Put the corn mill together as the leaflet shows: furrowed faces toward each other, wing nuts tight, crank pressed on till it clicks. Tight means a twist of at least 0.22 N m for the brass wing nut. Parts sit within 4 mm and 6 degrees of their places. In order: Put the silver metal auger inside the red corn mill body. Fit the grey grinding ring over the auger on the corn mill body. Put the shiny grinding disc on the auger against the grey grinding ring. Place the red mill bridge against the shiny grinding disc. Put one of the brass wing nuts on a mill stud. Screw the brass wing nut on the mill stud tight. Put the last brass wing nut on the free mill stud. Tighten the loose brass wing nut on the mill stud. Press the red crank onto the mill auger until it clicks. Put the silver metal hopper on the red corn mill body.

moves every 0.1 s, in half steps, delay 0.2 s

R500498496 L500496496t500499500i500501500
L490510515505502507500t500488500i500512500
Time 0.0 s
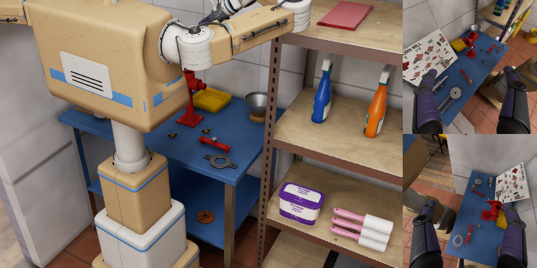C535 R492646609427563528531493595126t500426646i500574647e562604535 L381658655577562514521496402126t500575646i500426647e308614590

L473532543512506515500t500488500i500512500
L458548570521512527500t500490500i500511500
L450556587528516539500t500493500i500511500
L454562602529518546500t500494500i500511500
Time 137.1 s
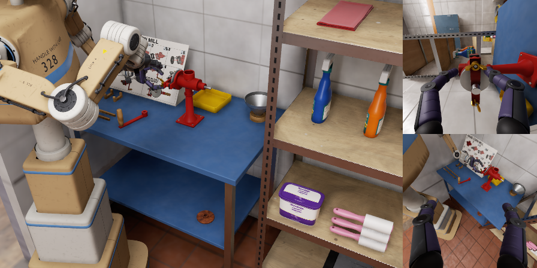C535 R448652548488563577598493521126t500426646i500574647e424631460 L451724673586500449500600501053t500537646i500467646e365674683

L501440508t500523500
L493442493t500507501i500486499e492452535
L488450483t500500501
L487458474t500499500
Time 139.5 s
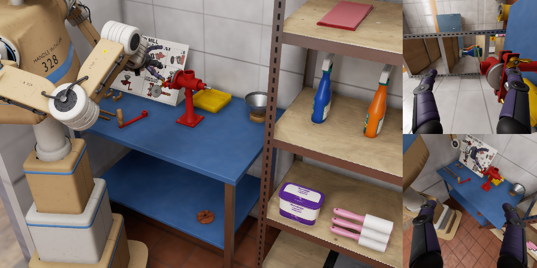C535 R448652549488563577598493521126t500426646i500574647e424631460 L452705672586501449500600501126t500577645i500426647e361656696

L481516470
L486526478
L493534491
L500534502t500503499
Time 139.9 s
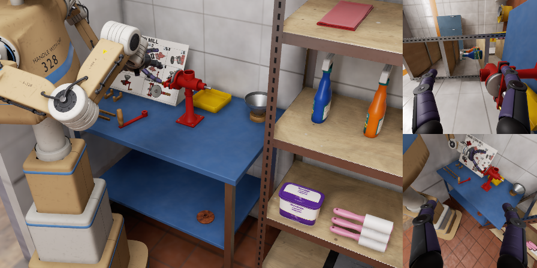C535 R448652548488563577598493521126t500426646i500574647e424631460 L448707666586500449500600501126t500571647i500426647e360655696

L506528515t500505499
L513520524t500506498
L517506530t500505498
L517492532t500504498
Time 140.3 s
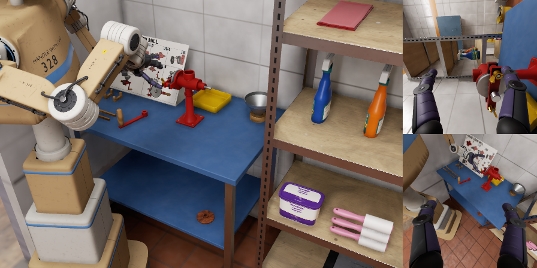C535 R448652548488563577598493521126t500426646i500574647e424631460 L449714668586500449500600500126t500572647i500426647e360662692

L515478528
L510468519
L504462504
L495458491t500497501
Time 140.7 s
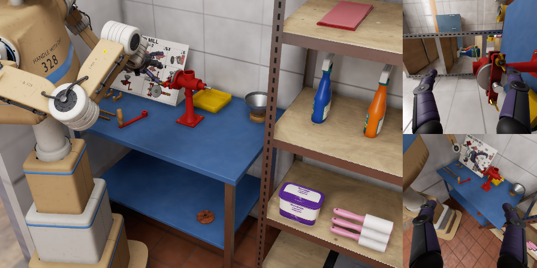C535 R448652549488563577598493521126t500426646i500574647e424631460 L453712674586500449500600500126t500578644i500426647e362664691

L488462481t500496502
L483472472t500495503e502472516
L479486468t500494503
L480500466
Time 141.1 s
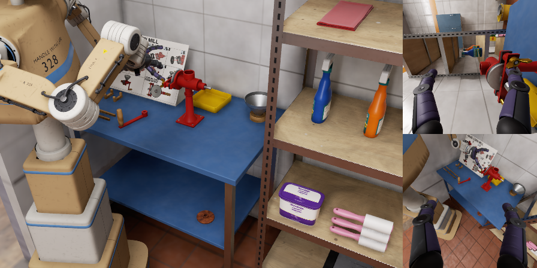C535 R448652549488563577598493521126t500426646i500574647e424631460 L452705672586501449500600501126t500578644i500426647e361656696

L481514468t500497501
L485526474
L491532489t500501499
L498534500t500503499
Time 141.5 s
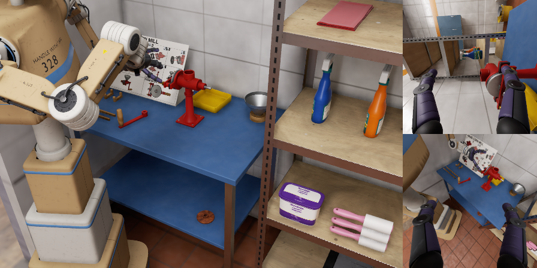C535 R448652548488563577598493521126t500426646i500574647e424631460 L448707666586500449500600501126t500571648i500426647e361655696

L507530513t500505498
L511522523t500507498
L517508530t500507497
L519494532
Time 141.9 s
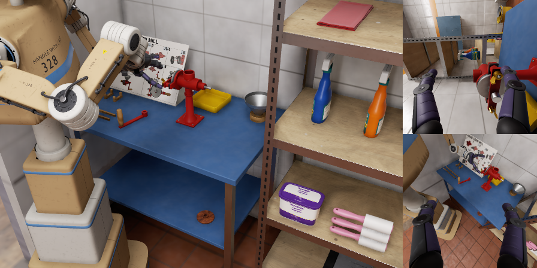C535 R448652548488563577598493521126t500426646i500574647e424631460 L449714667586500449500600500126t500571648i500426647e360662692

L515480528t500503498
L510468521
L503462508t500499501
L496458496t500497502
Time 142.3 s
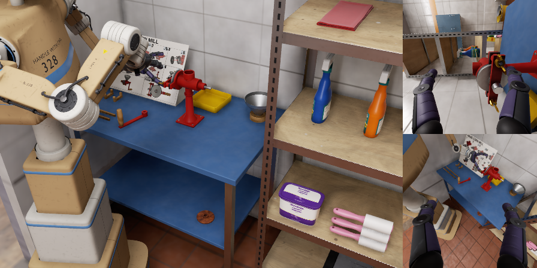C535 R448652549488563577598493521126t500426646i500574647e424631460 L453713673586500449500600500126t500579644i500426647e362664691

L490462483t500495502
L485470474t500493503
L482484466t500493503
L478498463
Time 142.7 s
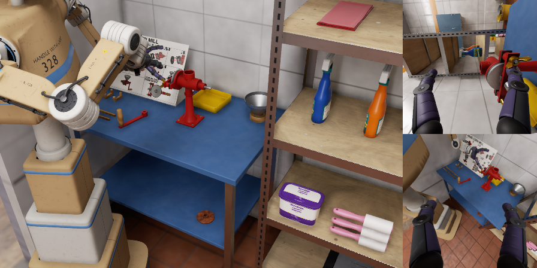C535 R448652549488563577598493521126t500426646i500574647e424631460 L452705673586501449500600501126t500578644i500426647e362656696

L479512468t500497501
L485524474
L491532487
L498534498t500503499
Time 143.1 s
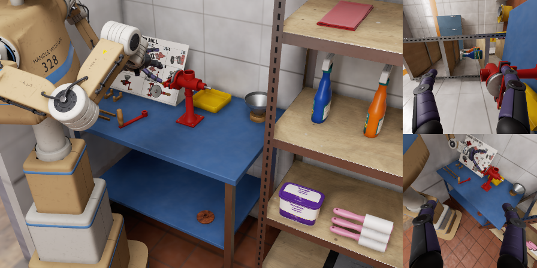C535 R448652548488563577598493521126t500426646i500574647e424631460 L449706666586500449500600501126t500570648i500426647e360655696

L505530513t500505498
L512524521t500506498
L517510530t500507498
L517496532t500506498
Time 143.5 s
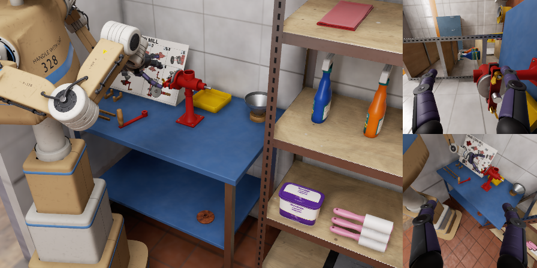C535 R448652548488563577598493521126t500426646i500574647e424631460 L449714667586500449500600500126t500571647i500426647e360662692

L515482530
L512470521
L505462509t500499500
L500460498t500497501
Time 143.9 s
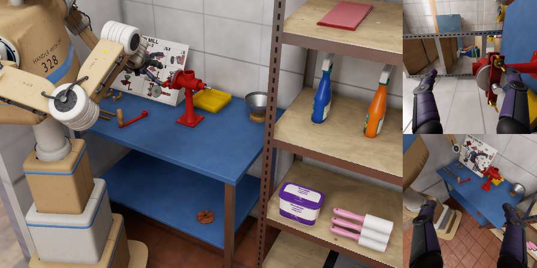C535 R448652549488563577598493521126t500426646i500574647e424631460 L453713673586500449500600500126t500579645i500426647e362664691

L497474494t500495502
L496486496t500494502
Lt500494502
Lt500494502
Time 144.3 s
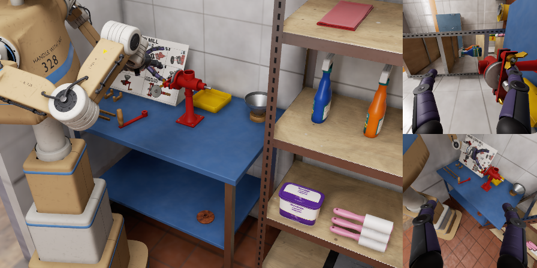C535 R448652549488563577598493521126t500426646i500574647e424631460 L453707674586501449500600501126t500579644i500426647e362658695

Li500505500
L492498503t500498501i500512500
L485500508i500512500
L480500514i500511500
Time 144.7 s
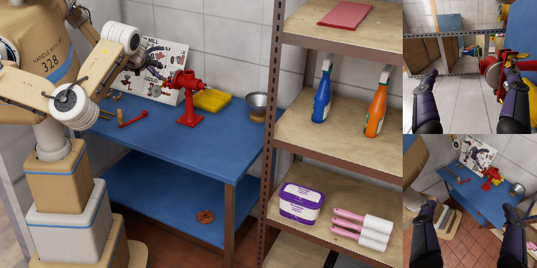C535 R448652548488563577598493521126t500426646i500574647e424631460 L453707674586500449500600501126t500575645i500430647e362658695

L480498516502500498500i500511499
L485506506519500488500i500511500
L490518497539500478500i500512500
L495522491549500471500i500513500
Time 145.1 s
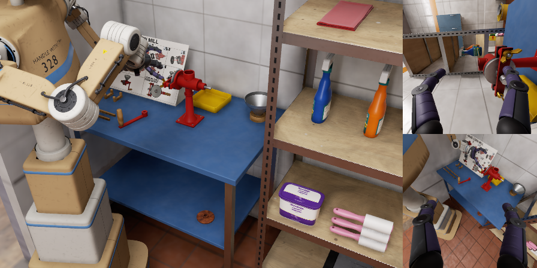C535 R448652548488563577598493521126t500426646i500574647e424631460 L450708677586500449502600503112t500574646i500445646e360659694

L495522491552500470500i500512500
L493524491554500470500i500512500
L493524491554500470500i500512500
L493524491552500470500i500512500
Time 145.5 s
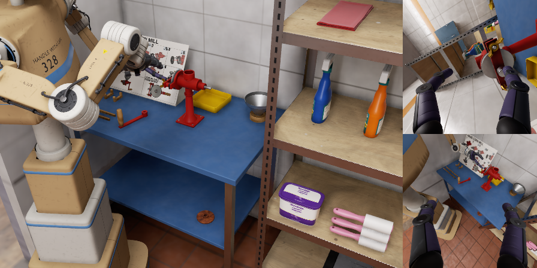C535 R448652548488563577598493521126t500426646i500574647e424631460 L449713676586500449523590538097t500574646i500460647e361663691

L493524491551500472500i500512500
L495524491551498472500i500512500
L495524491551498472500t500489501i500504499e519532472
L493524491551500472500t500490500i500503500e522534468
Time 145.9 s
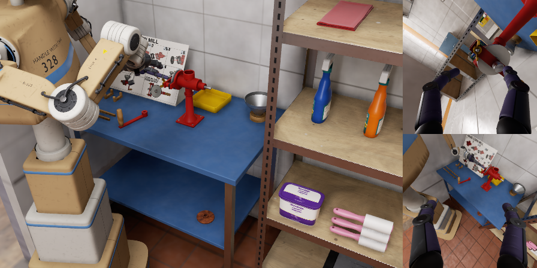C535 R448652548488563577598493521126t500426646i500574647e424631460 L448719675586500449540560569083t500574646i500474647e363669687

L493524489551500472500t500481499i500503500
L495524489549500471500t500482499
L495522491547500471500t500482499
L495514493532500481500t500485500
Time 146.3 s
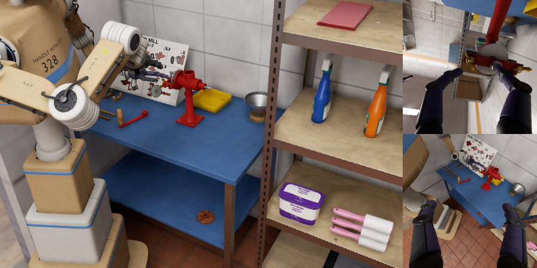C535 R448652548488563577598493521126t500426646i500574647e424631460 L447725673586501449549520585060t500556646i500479647e367676681

L496502498513500493500t500488500
Lt500488500
Lt500488500
Lt500488500
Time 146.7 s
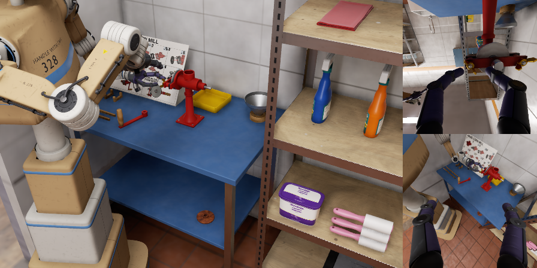C535 R448652548488563577598493521126t500426646i500574647e424631460 L446728672586500449551497586040t500537646i500481646e369681675

Lt500488500
Lt500497499i500507498
Lt500497500i500500501
L498498498t500497499i500504499
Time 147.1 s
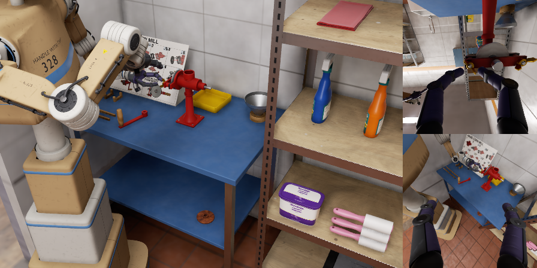C535 R448652548488563577598493521126t500426646i500574647e424631460 L446728672586500449551498586024t500522646i500481646e369681675

Lt500498501i500497501
Lt500499500
L498496498
hold
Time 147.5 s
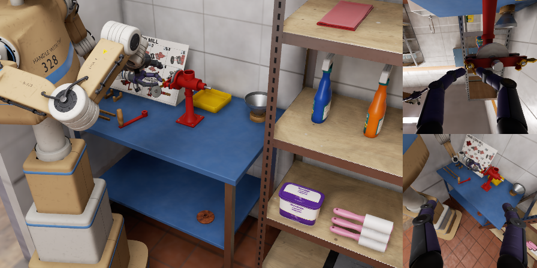C535 R448652548488563577598493521126t500426646i500574647e424631460 L446728672586500449551498586020t500520646i500483646e369681674

hold
L515496490511500493500
L528496483526500485500
L522498486551500472500
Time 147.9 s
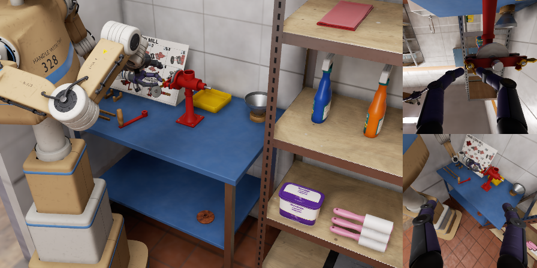C535 R448652548488563577598493521126t500426646i500574647e424631460 L447728672586501449551497586022t500520646i500481647e369681675

L507498495575500456500
L498496498586500449500
L496496498590500450500
L498496498592500448500t500500501
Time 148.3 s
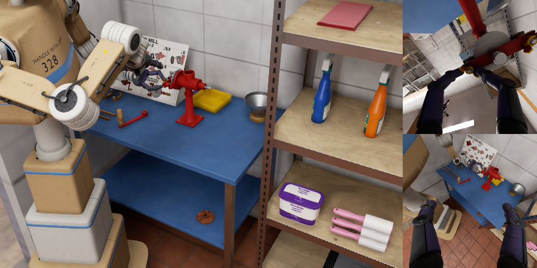C535 R448652548488563577598493521126t500426646i500574647e424631460 L451728670586500449543449574022t500520646i500481647e374683671

L498498498590500448500
L498496498588500447500
L498496498590500448500t500499500i500500499
L498496498590500448500
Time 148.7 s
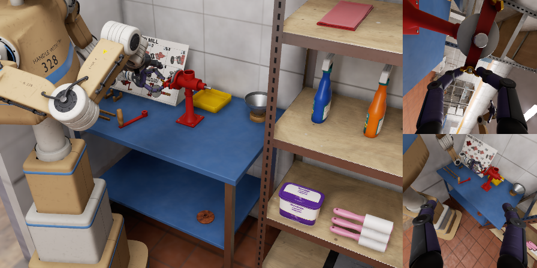C535 R448652548488563577598493521126t500426646i500574647e424631460 L451728670586500450512403521024t500521647i500481647e378686667

L498496498586500451500t500498499i500501499
L498498498554500470500
L498498498519500488500
Lt500497499i500502499
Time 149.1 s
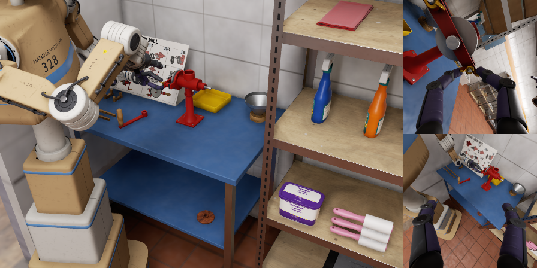C535 R448652548488563577598493521126t500426646i500574647e424631460 L451728670586500450478411461025t500521646i500479647e380686665

Lt500496499i500504499
L498496500502500500500t500493498i500509498
L494496499491500505500t500491497i500511496
L490496503483500510500
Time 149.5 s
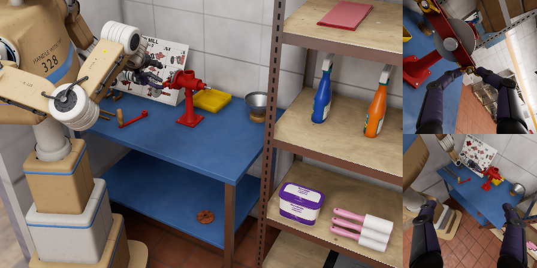C535 R448652548488563577598493521126t500426646i500574647e424631460 L451728670586500450476412459025t500521646i500480646e380686665

L468496515487500509500t500493498i500509497
L449496526494500503500t500495498i500507498
L459496522t500497499i500504499
L485496504500500500500t500505501i500494502
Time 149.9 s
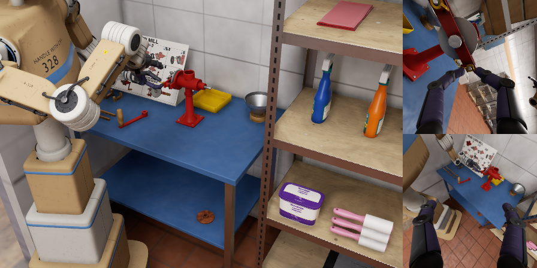C535 R448652548488563577598493521126t500426646i500574647e424631460 L447728672586500450482407468014t500516645i500485645e378686666

Lt500505502
hold
hold
hold
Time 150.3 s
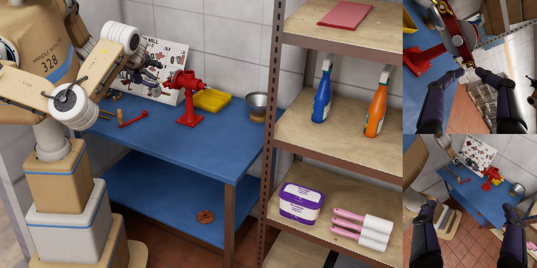C535 R448652548488563577598493521126t500426646i500574647e424631460 L444728674586500450482407468020t500519646i500482646e374685668

L498496500
L501494506494498501500
L508490515486492502500
L513486524477488504500e491494511
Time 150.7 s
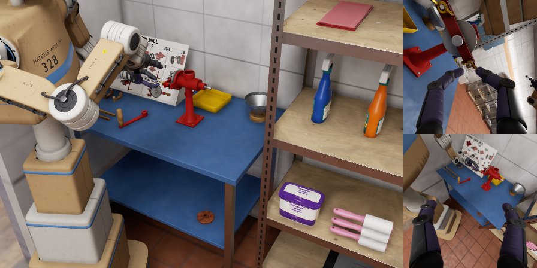C535 R448652549488563577598493521126t500426646i500574647e424631460 L444728674586500450482407469021t500519646i500481646e374685668

L521484532469484507500e482490518
L526484541458480511500e479486522
L531488546450478517500e477484526
L535494544445476522500e475478529
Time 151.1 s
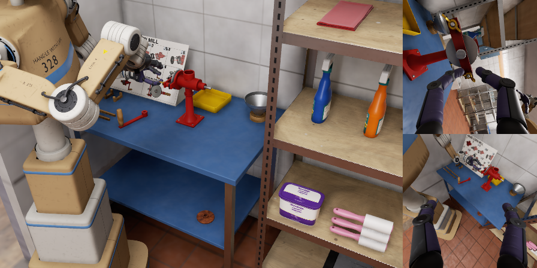C535 R448652548488563577598493521126t500426646i500574647e424631460 L449726680591495459488402487022t500519646i500481646e372684671

L536504536441478528500e472474533
L534512522438480533500e470470535
L532522504437484541500e470464539
L526532481436486553500e471458541
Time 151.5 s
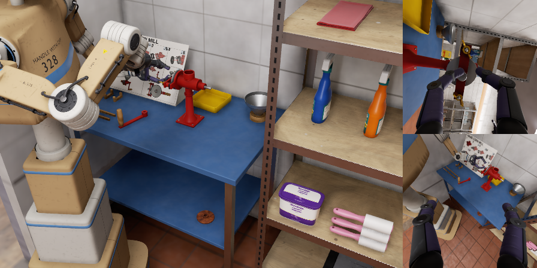C535 R448652549488563577598493521126t500426646i500574647e424631460 L457726690597497476504404529022t500519646i500481646e367680677

L511542453437492561500e475454542
L497560439439492574500e486456539
L487588456432482583500t500487498
L476576495433464579500
